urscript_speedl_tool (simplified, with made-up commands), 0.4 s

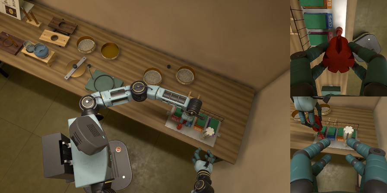R 349 1168 157, 23 58 78, 96 0 -28, 30, tips 18 -23 131, 19 23 131, -19 23 131, -19 -23 131. L 293 1276 380, -1 100 1, -41 1 -91, 32, tips 19 24 129, 19 -24 130, -19 -23 130, -19 24 130. Base. Camera 2283, 4 93 38, 100 -4 0

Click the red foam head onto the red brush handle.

right: speedl(in_tool([0.000, 0.000, 0.001, 0.00, 0.00, 0.00]), a=5)
right: rq_move(186)
right: set_thumb([0.000, 0.000, 0.000])
right: set_index([0.000, 0.000, 0.000])
right: set_middle([0.000, 0.000, 0.000])
right: set_ring([0.000, 0.000, 0.000])
left: speedl(in_tool([0.002, 0.002, 0.002, 0.00, 0.00, 0.00]), a=5)
left: rq_move(216)
left: set_thumb([0.000, 0.000, 0.000])
left: set_index([0.000, 0.000, 0.000])
left: set_middle([0.000, 0.000, 0.000])
left: set_ring([0.000, 0.000, 0.000])
set_base([0.000, 0.000, 0.000])
